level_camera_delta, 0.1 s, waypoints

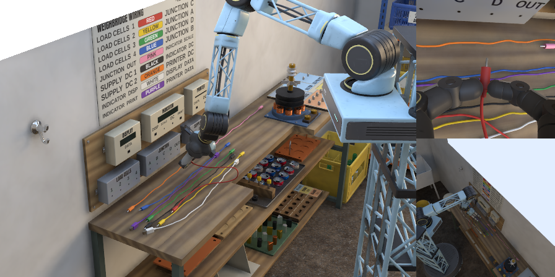R -62 1140 2063, -33 81 49, 61 -21 76, 5, tips 0 -16 159, 30 98 175, 0 12 161, -30 108 170. Base. Camera 2041, 0 45 89, 100 -1 0

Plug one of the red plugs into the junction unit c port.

R457504495499498500495t500516489i500500500m500477485r500500500 B500500500
